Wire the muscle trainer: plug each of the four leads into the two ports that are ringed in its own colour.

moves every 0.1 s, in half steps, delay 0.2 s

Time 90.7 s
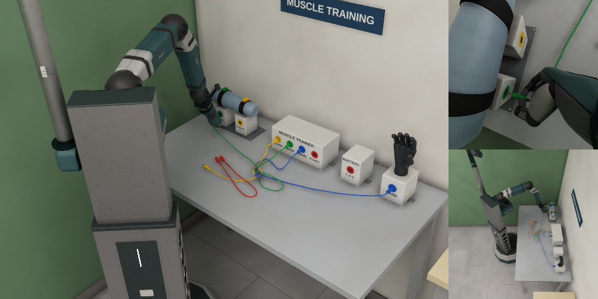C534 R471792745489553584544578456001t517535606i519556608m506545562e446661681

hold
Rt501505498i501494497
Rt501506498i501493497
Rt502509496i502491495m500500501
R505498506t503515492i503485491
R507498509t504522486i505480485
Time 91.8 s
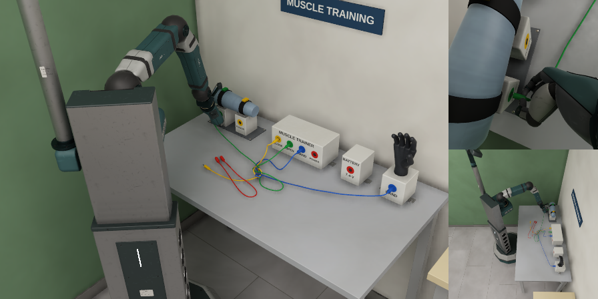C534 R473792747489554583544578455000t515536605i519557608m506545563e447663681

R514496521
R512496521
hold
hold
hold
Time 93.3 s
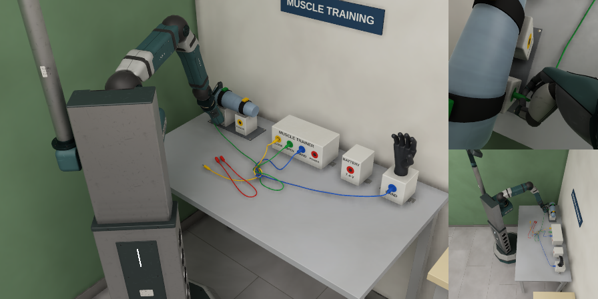C534 R473791748489554583544578456000t517536606i518556609m506545563e447662681

R500498500t502514492i503486491
R500498502t500502499i500497499
Rt500498500i500501500
Rt500496500i500504500
R500500500t500491500i499509499m500499502
Rt500491501i499509499m500499505
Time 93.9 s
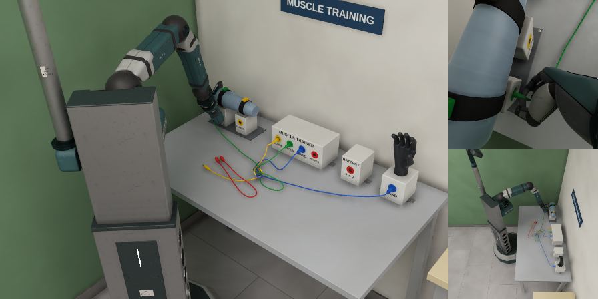C534 R473791748489554583545578456003t517534606i518559609m506545563e447662681

Rt501496501i499507499m500500506
Rt501500501i500501500m500500506
Rm500500506
R498496496t500501500i500498500m500499505
R491482489500498500500
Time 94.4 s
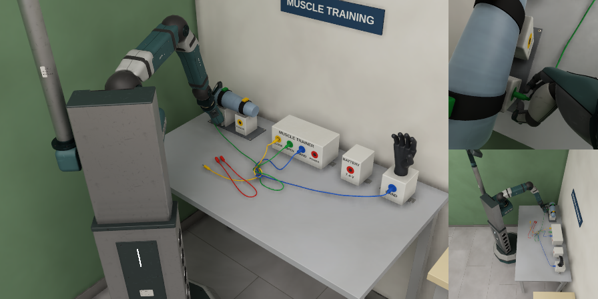C534 R473791748489554583545578456012t518528607i517566608m506544571e447662681

R484466475500494498500
R479454452499488492500
R480456432499478488500
R494478418498468478500
R508500415497462472500
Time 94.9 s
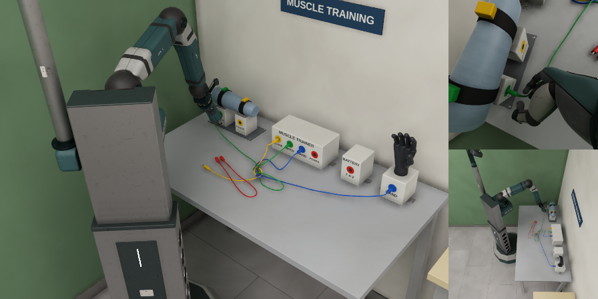C534 R469783739484555582552575460011t517528607i517566608m506543574e446651678

R516512414495460470500
R516512414493460469500
R514512412491460467500
R514512412491462467500
R516514412489462465500
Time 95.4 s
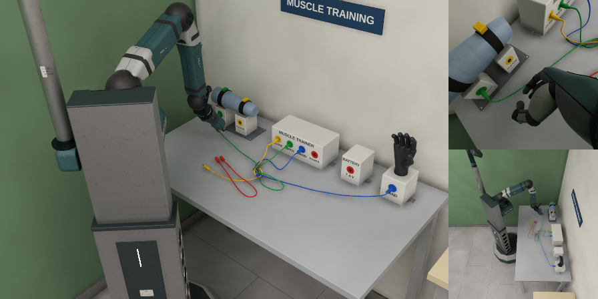C534 R471785716473565571581555480011t517528607i517566608m506543574e455649673

R516514414487464465500
R514512414485466465500
R514512412485466465500
R514512412483466463500
R512512415481468466500
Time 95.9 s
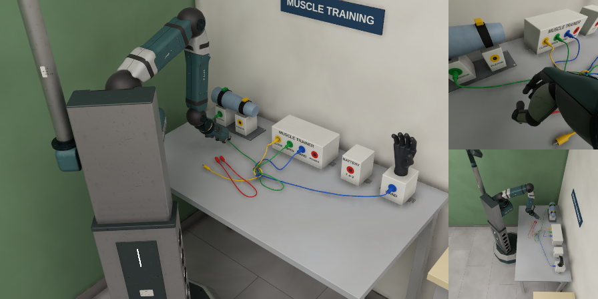C534 R475789692476581553597525505011t517528607i517566608m506543574e465653667

R511512423481472468500
R510510433483476471500
R507508449486484479500
R505506469491490489500
R503504486495496494500
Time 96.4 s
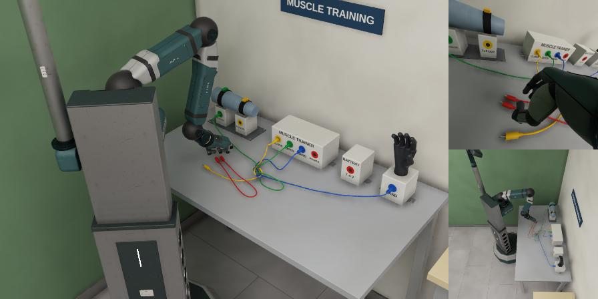C534 R478792673489593535597502526011t517528607i517566608m506543574e475659660

hold
hold
R493514513500496500500
R484528528500490500500
R481538534500488500500
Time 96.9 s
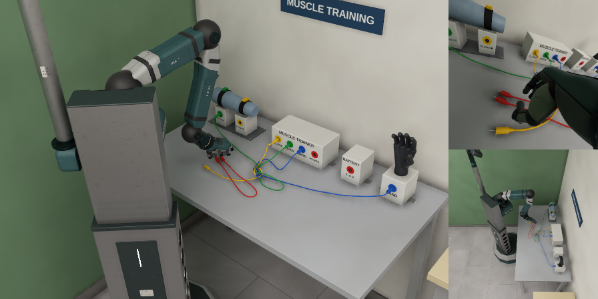C534 R478793672490594533596500529011t517528607i517566608m506543574e476660660

R483538532500490500500
R490536519
R495532511500496500500
R498526504
R498520502
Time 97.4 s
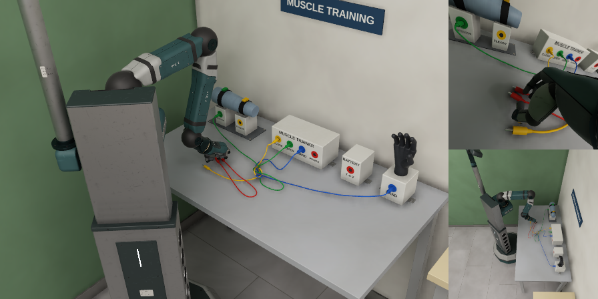C534 R475803678488594532593500536011t517528607i517566608m506543574e473670665

R502516502
R506514503498502502500t500504500i500497502
R504516504
R500516502i499499503
R496516500t500503500i499500504
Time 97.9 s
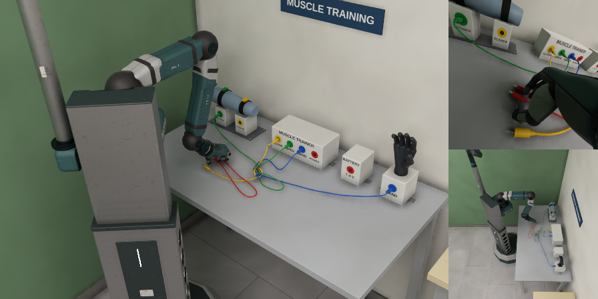C534 R476804679489594533593498536005t518531607i519558604m506543574e473671665

Rt500503500i499500504
Rt500503500i499500504
R494516501t500504500i499500505
hold
Rt500499499i499500504
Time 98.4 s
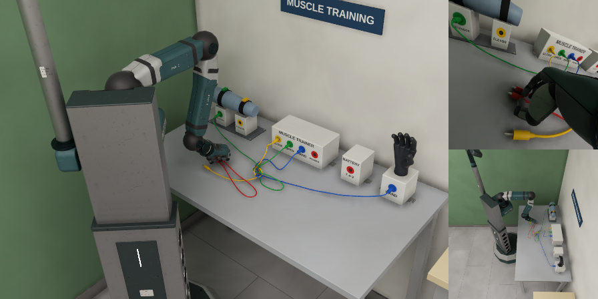C534 R477804679490594533593498535000t517535607i519554604m506543574e473672665

Rt500499499i499500504
hold
Rt500493500i498514504
R492516499t500493500i497517504
R492514499t500495500i497519505
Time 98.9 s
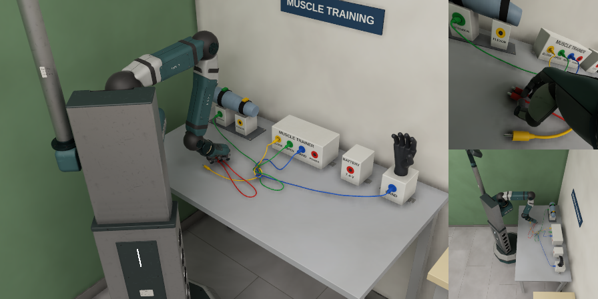C534 R477804679489594533594498535000t517533607i519553604m506543574e473671665

R496512500i497517506
R496510502i497514506
Ri497511506
R496510504
R496508504i497508506
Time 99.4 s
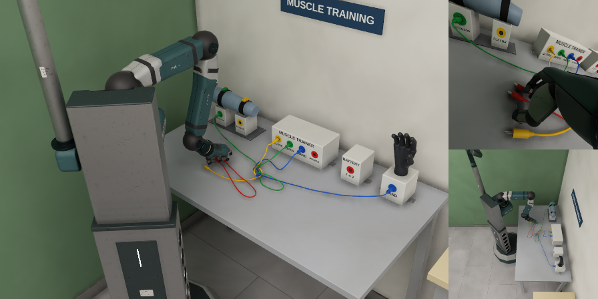C534 R476804678489594533593498536012t517528607i518568605m506543574e473671665

R498506504i498507506
R498508504i498506506
Ri498505505
Ri498505505
hold
